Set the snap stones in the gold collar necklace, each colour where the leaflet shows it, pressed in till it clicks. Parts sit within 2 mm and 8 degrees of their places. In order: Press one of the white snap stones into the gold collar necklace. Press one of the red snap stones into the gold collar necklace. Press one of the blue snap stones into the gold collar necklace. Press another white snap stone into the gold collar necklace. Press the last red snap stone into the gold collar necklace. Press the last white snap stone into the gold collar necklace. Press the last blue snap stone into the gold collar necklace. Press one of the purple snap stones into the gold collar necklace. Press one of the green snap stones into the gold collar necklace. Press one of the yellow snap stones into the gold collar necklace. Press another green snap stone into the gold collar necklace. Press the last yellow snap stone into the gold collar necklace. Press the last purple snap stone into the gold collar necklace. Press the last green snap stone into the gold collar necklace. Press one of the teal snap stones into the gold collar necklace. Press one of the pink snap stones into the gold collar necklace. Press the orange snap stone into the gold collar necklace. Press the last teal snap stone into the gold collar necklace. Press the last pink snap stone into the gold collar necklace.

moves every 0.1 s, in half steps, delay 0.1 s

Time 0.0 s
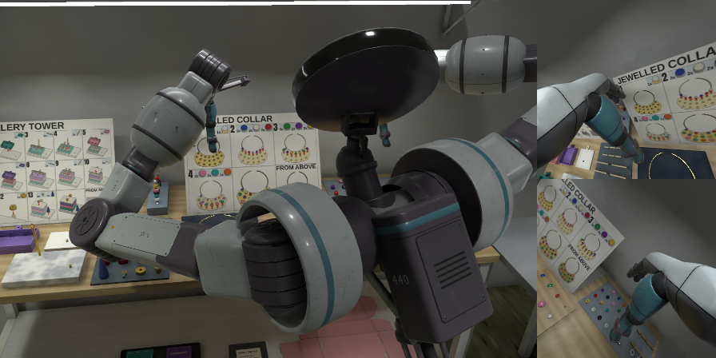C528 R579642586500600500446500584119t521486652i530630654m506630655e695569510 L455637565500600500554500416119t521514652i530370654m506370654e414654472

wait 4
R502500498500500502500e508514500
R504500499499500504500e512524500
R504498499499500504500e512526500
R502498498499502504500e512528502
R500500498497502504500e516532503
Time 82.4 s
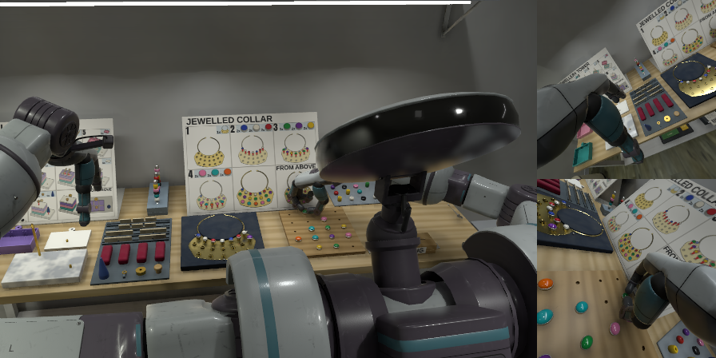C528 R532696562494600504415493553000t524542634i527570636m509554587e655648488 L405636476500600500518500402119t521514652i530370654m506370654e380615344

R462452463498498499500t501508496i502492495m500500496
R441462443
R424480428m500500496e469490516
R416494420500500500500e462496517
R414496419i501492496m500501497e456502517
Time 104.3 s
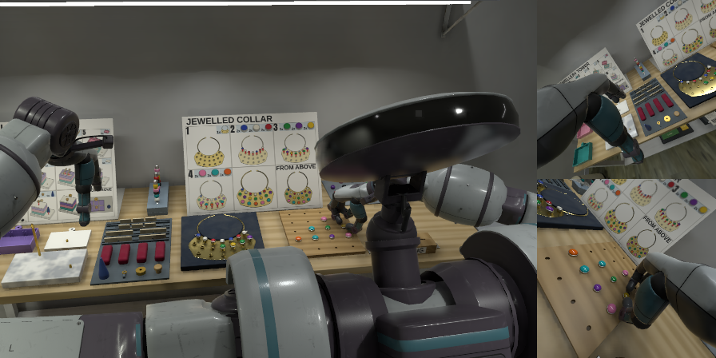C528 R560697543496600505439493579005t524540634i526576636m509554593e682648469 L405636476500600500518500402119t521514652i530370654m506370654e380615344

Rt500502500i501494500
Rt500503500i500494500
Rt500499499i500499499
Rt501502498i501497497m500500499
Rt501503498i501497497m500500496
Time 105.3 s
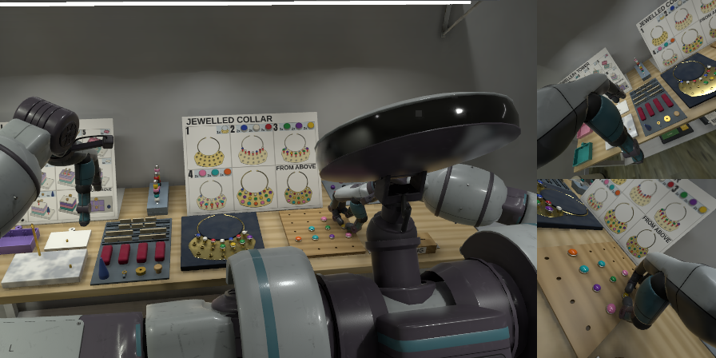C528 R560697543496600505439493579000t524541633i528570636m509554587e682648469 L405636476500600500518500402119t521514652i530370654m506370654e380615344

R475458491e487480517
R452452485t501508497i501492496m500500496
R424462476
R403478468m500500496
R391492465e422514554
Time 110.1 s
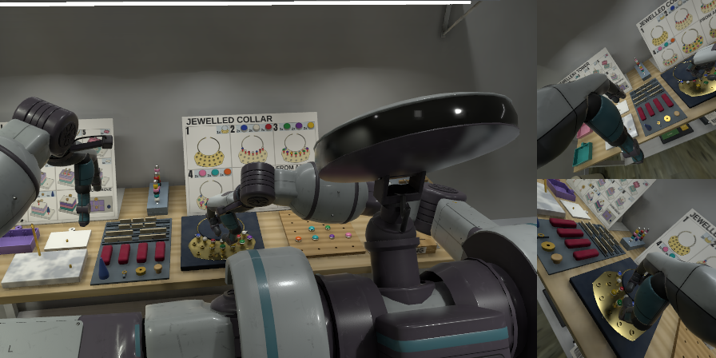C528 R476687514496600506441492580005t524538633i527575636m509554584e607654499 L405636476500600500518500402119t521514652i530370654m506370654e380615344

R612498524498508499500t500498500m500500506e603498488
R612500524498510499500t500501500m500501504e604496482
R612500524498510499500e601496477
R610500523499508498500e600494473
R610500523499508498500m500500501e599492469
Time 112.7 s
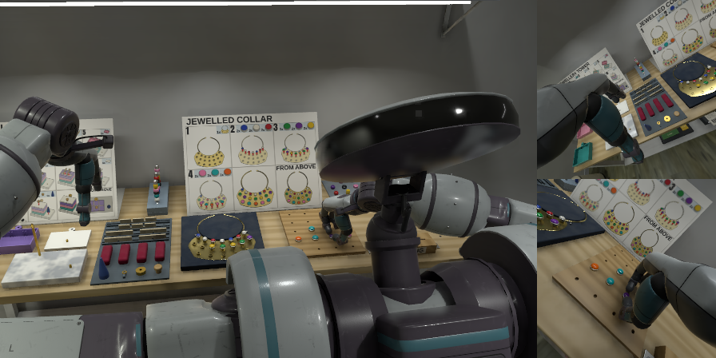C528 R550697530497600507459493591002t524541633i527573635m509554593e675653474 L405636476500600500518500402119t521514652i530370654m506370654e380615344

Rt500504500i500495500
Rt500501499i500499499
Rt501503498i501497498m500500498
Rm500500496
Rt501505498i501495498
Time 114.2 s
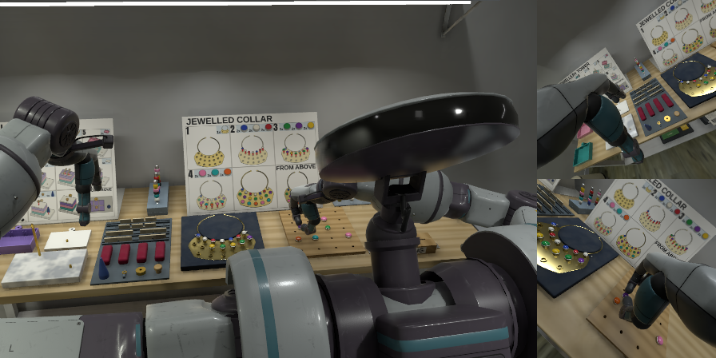C528 R524687525497600506459493591000t524542634i527570636m509554580e655652487 L405636476499600500518500402119t521514652i530370654m506370654e380615344

R381500479e382508539
R381500479e382506533
R383500479e381506526
R383500479e381504520
R384500477e382502514
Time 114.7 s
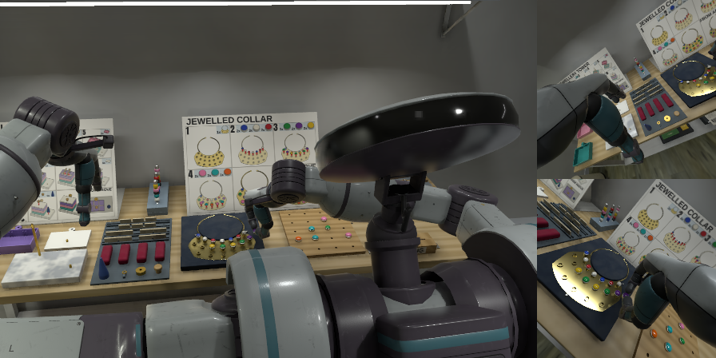C528 R497687520497600506459493591000t524542634i527570636m509555579e624654497 L405636476499600500518500402119t521514652i530370654m506370654e380615344

R388498478e384496508
R394500480e394498503
R409504484e410500497
R427510487e425502494
R451512491
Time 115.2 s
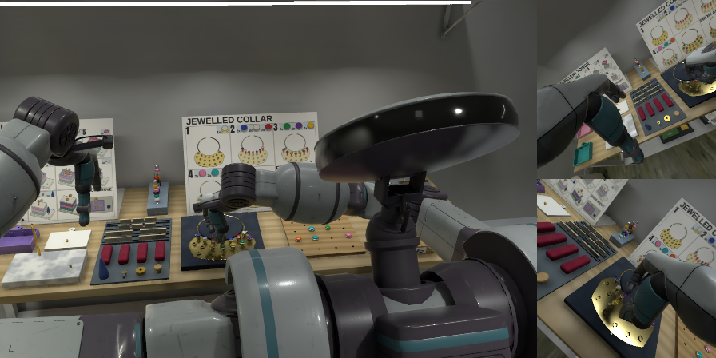C528 R467687515498600506459494591000t524542634i527570636m509555579e595653499 L405636476499600500518500402119t521514652i530370654m506370654e380615344

R470516494
R488514499
R496510499
R500504500
hold
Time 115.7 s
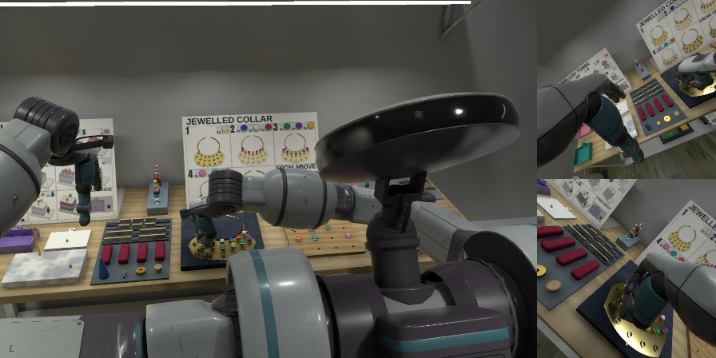C528 R461690514497600506459493591000t524542634i527570636m509555579e588655498 L405636476499600500518500402119t521514652i530370654m506370654e380615344

hold
R502504501
R502508501
R500512500
R500512500
R500512500
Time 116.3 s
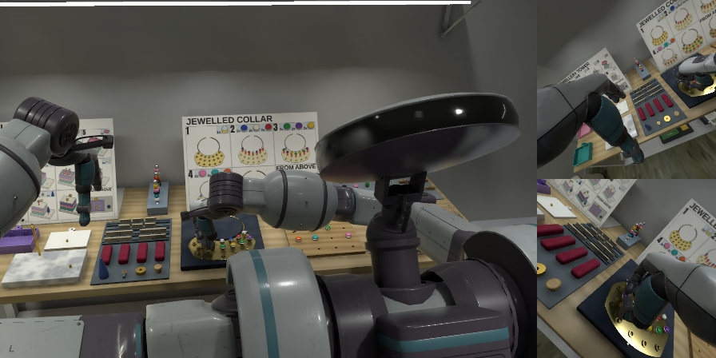C528 R461692514497600507459493591000t524542634i527570636m509555579e589656498 L405636476500600500518500402119t521514652i530370654m506370654e380615344

R500512500
R500512500
R500514500
R500516500
R500500500
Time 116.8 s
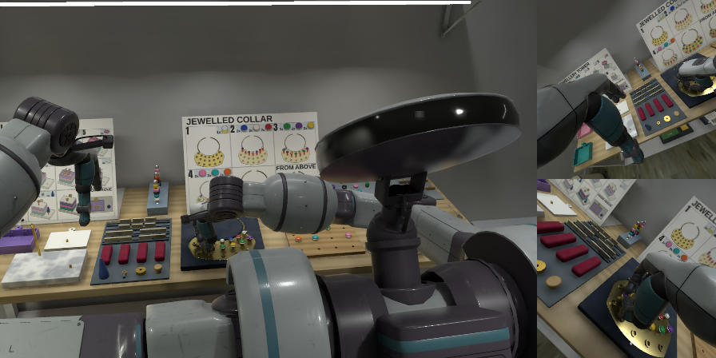C528 R461694514497600507459492591001t524542633i527570636m509555579e589658497 L405636476499600500518500402119t521514652i530370654m506370654e380615344

hold
hold
hold
hold
hold
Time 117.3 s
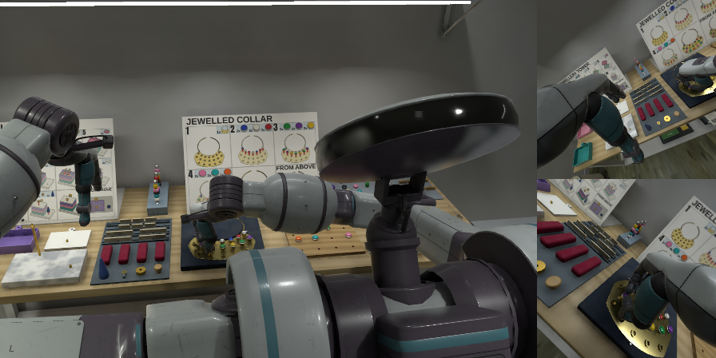C528 R461694514497600507459493591000t524542633i527570636m509555579e589658497 L405636476500600500518500402119t521514652i530370654m506370654e380615344

R500500500t500505498i501495497
R500496500t500501500i500499500
R500484500t500499500i500501500
R504472501500502500500
R527468507t500498500i499503500m500500502
R554472516500504500500t500495500i499507500m500499507e547486509
R580480526500506500500t500493500i499510499m500500507e572488509
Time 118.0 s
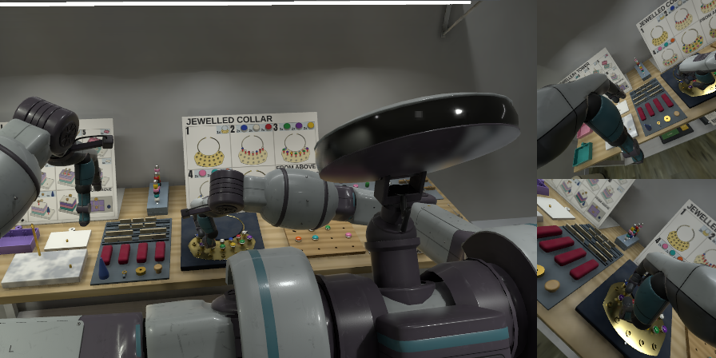C528 R463689514497600507459493591002t524541634i527571636m509555579e590656498 L405636476500600500518500402119t521514652i530370654m506370654e380615344

R596490530500508500500t500495500m500500507e586494504
R603498532498510499500t500498500m500500507e595498501
R605500532498510499500t500501500i500501500m500499506
R605500532498508499500
R605500532501508498500m500500502e594498488
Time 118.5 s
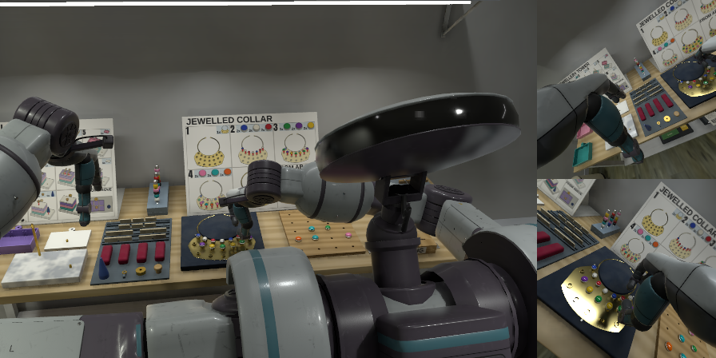C528 R487686522497600507466493594012t524535633i526581635m509554591e612655498 L405636476500600500518500402119t521514652i530370654m506370654e380615344

R605500532501508498500e593492485
R603500532500510500500e592492481
R603500532498510499500e594496475
R603500532498508499500e590494472
R605500532499508498500e589490470
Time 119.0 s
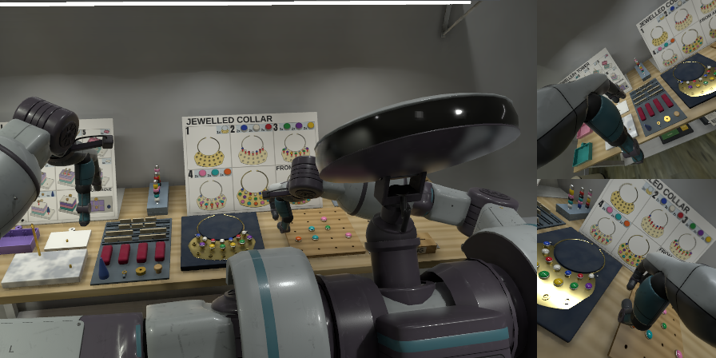C528 R514686530497600507473492596011t524536633i526581635m509554593e637654494 L405636476500600500518500402119t521514652i530370654m506370654e380615344

R603500532501508498500e585490467
R599502531500508500500e582490464
R592508527500508500500e574494464
R575514522498506499500e558498468
R557520519500504500500e542500474
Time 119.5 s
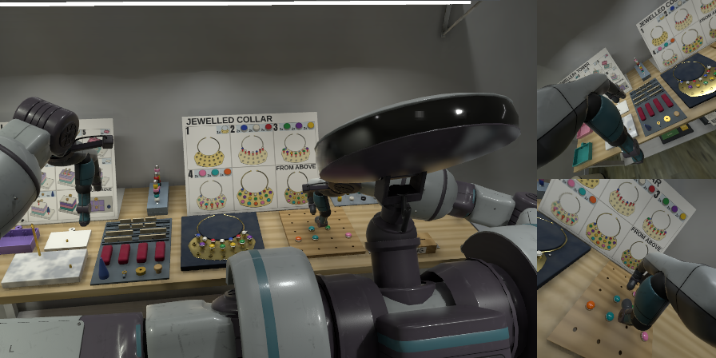C528 R540687538498600507480493598011t524536633i526581635m509554593e659652485 L405636476500600500518500402119t521514652i530370654m506370654e380615344

R534524513500504500500
R517524505
R506518502
R502512501
R500506500
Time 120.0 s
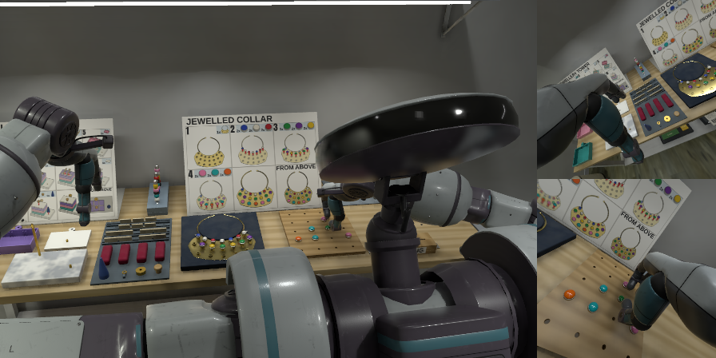C528 R549692541498600507483493598011t524536633i526581635m509554593e666653480 L405636476500600500518500402119t521514652i530370654m506370654e380615344

hold
hold
R498514501t500501500i500499501
R496524501501498498500t500504500i500496501
R496522499i500495500
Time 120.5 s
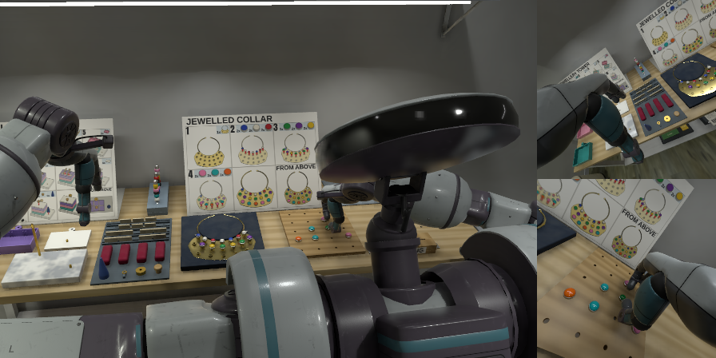C528 R549695541499600507483493598010t524536633i526580636m509554593e666654480 L405636476500600500518500402119t521514652i530370654m506370654e380615344

R498510499500500500500i501494500
Rt500502500i501494500
Rt500502500i501495500
Rt500503500i501495500
R500502500t500504500i500495500
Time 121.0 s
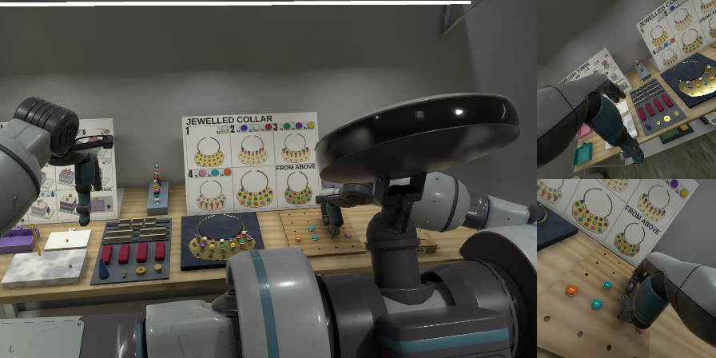C528 R548697541499600507482493598001t524541634i527572636m509554593e665656480 L405636476500600500518500402119t521514652i530370654m506370654e380615344

Rt500504500i500495500
Rt500501499i500498499
Rt501503497i501497497m500500497
Rm500500496
R500500500
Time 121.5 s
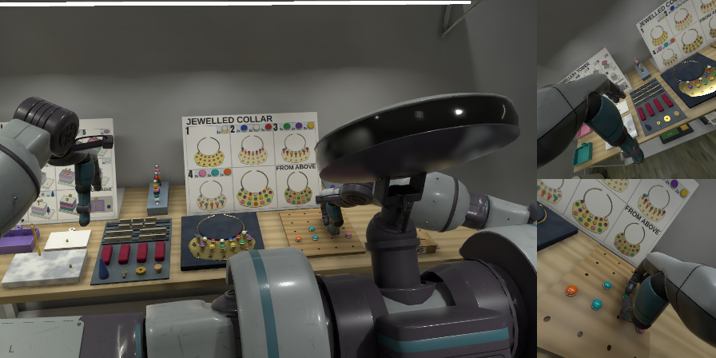C528 R548697541499600507482493598000t524541633i527570636m509554591e665656480 L405636476500600500518500402119t521514652i530370654m506370654e380615344

R500486500t501504498i501496498m500500496
R494472498m500500496
R475458493t500503499i500497499m500500496e478482519
R450454487m500500496e456480532
R422464481e431490542
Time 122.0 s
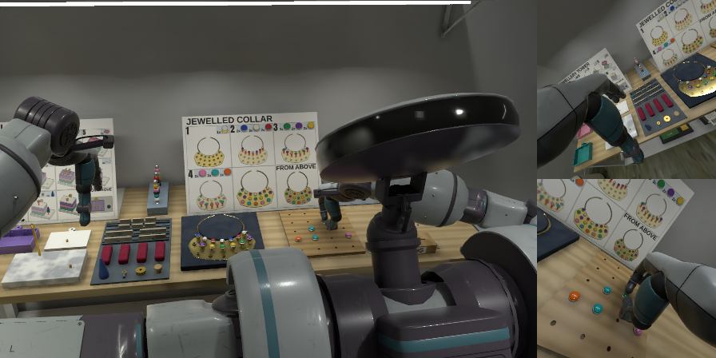C528 R545691540499600507482493598000t524541633i527570635m509554585e664654481 L406636476499600500518500402119t521514652i530370654m506370654e380615344

R401482476m500501497e411504545
R389492473e397508545
R389496473e394508540
R389500473t501504498i501497498e394508534
R389500472e393508529
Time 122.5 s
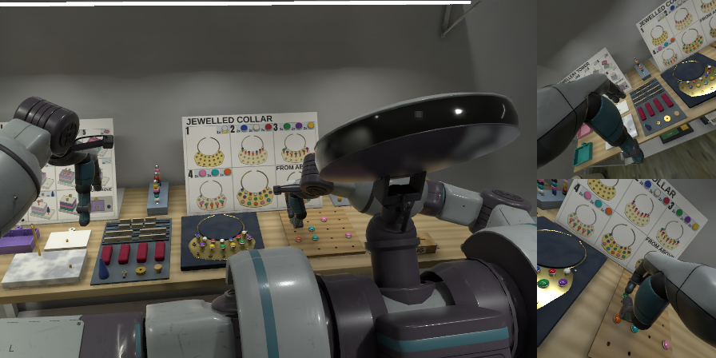C528 R519687533499600507482493598001t524541633i527570636m509555581e642654492 L405636476499600500518500402119t521514652i530370654m506370654e380615344

R389500473t500503499e392506525
R390500471e392504519
R390498471e393504513
R390500471e392500508
R391502473t501504498e391498504
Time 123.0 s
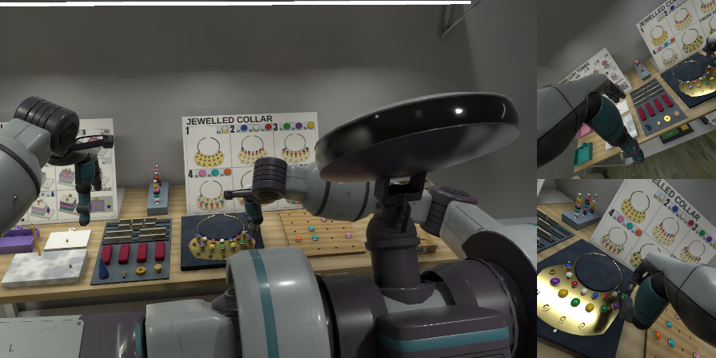C528 R491687526499600506482494598001t524541633i528570635m509555581e613655498 L405636476499600500518500402119t521514652i530370654m506370654e380615344

R391500473t501503499m500500499e395498499
R396500472t501504498e398498494
R401502474i500496498e405496491
R416504480t500505498m500500499e420496489
R434508482t501506498i501495498m500500498e437498489
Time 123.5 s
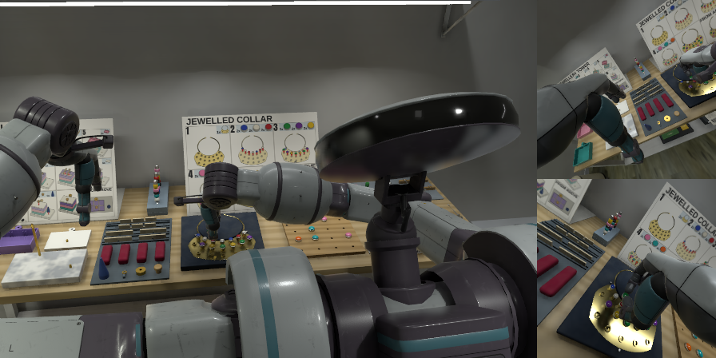C528 R464687519499600506482494598001t524541633i527570635m509555580e585654498 L405636476499600500518500402119t521514652i530370654m506370654e380615344

R456512488t501507497i501494497
R475514493t501506497i501495497
R488514497t500503498i500496498
R498510499t500503499i500497499m500500501
R500506500m500500502
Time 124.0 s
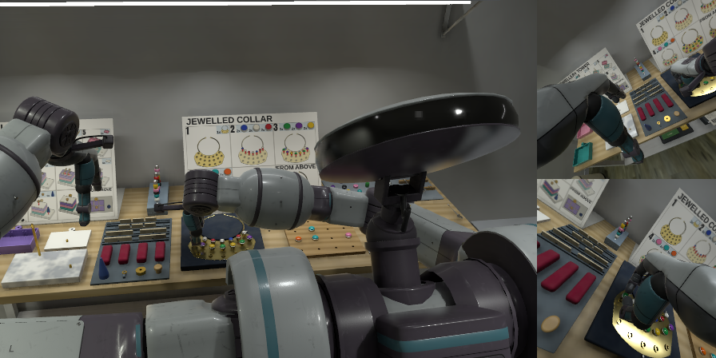C528 R455690517499600507482493598001t524541633i527570635m509555579e575655495 L405636476499600500518500402119t521514652i530370654m506370654e380615344

hold
Rm500500502
hold
R502502501
R501504502
R501508502
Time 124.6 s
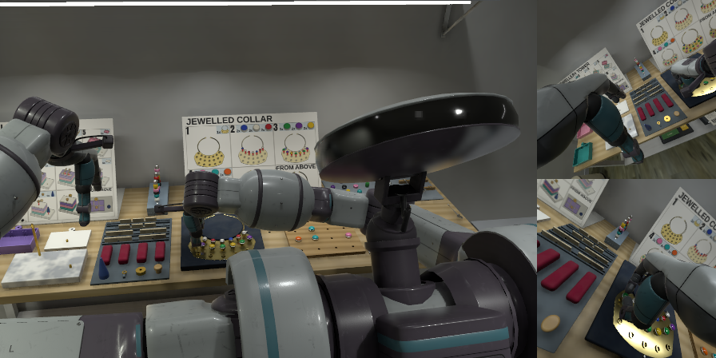C528 R455691517499600507482493598001t524542633i527570636m509555581e575655495 L405636476500600500518500402119t521514652i530370654m506370654e380615344

R501510502
R502512501
R500512500
R500512500
R500512500
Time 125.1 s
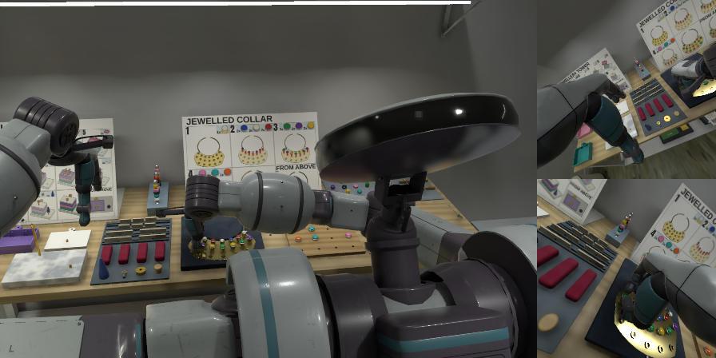C528 R455693517499600507482493598001t524542633i527570636m509555581e576657495 L405636476500600500518500402119t521514652i530370654m506370654e380615344

R500514500500498500500i501496498
R499502502500500500500t501504498i501496498m500500499
R500500500t501505498i501495498m500500498
hold
Rt501506498i501495498
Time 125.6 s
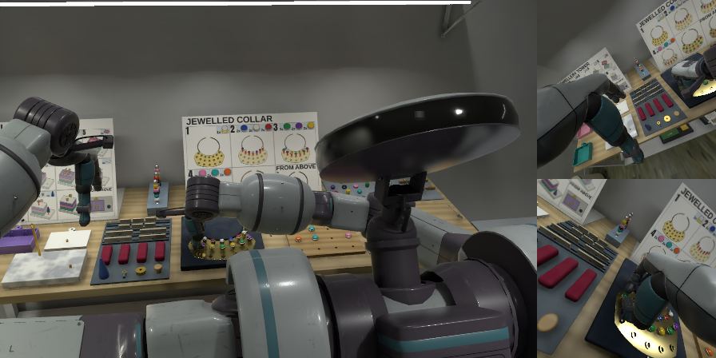C528 R455694517498600507482493598001t524541633i527570635m509555580e576658495 L405636476500600500518500402119t521514652i530370654m506370654e380615344

Rm500501499
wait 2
Rt500503499i500497499
R500498500500498500500t500499500i499500500m500499500
R500490500i500501500
R500476500
R520468501500494500500t500498500i500504500m500499503
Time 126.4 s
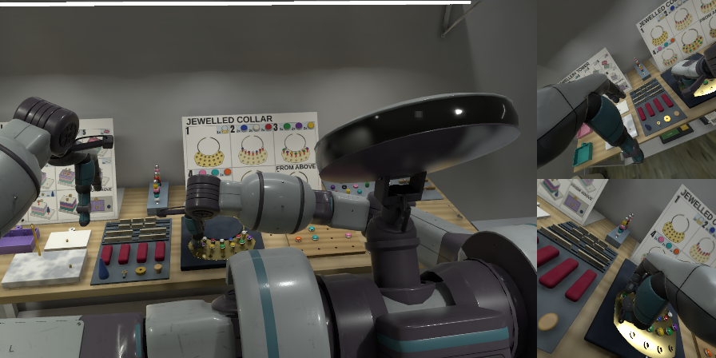C528 R455692517498600507481493598001t524541634i527570636m509555579e576657495 L405636476500600500518500402119t521514652i530370654m506370654e380615344

R550468507500482500500t500495500i499508500m500500507
R581476513500470500500t500492500i498510500m500498509e608490521
R599486516498464499500m500499509e634492517
R609496517498462499500t500497500i499504500m499500507e647496508
R610500515498460501500t500501500e649500498
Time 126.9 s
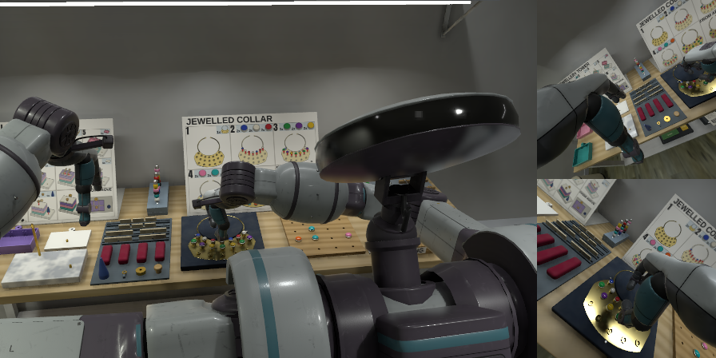C528 R472687520497600507461492592013t524533634i526581636m509553589e595655499 L406636476500600500518500402119t521514652i530370654m506370654e380615344

R610500515498460501500t500501500e648498490
R609498517498460501500m500500501e644494480
R609498517498460499500e638490473
R609500517498460499500e633488467
R610500515498460501500e626486461
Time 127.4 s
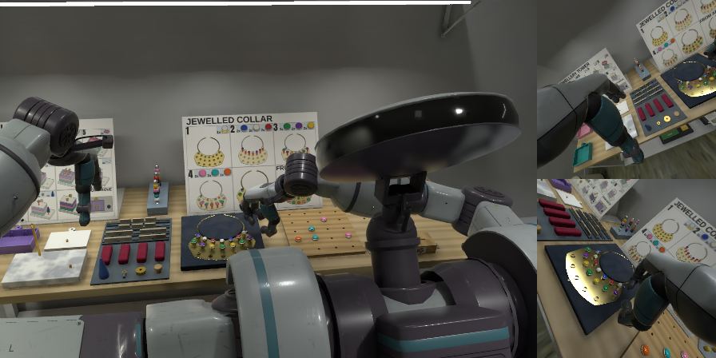C528 R500686523496600506431493572013t524534634i526582636m508554593e632653495 L405636476500600500518501402119t521514652i530370654m506370654e380615344

R609500517498460501500e622482456
R607502516498462501500e607480454
R606504516498462499500
R593510515496466499500
R577516512498472501500
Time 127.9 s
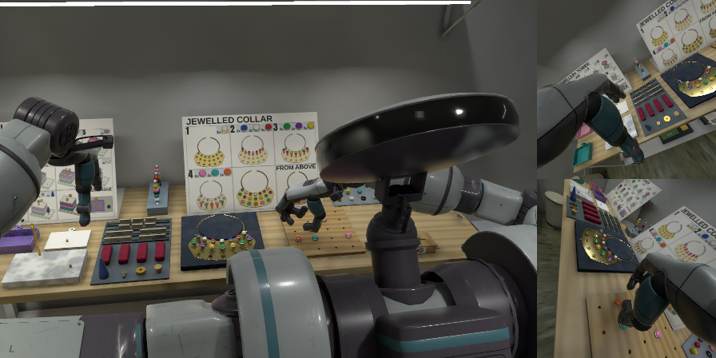C528 R527687527494600504411493545013t524534634i526582636m508554593e661649484 L405636476500600500518500402119t521514652i530370654m506370654e380615344

R554524508498480501500
R529526506498490499500
R512522503
R502516501498498499500
hold
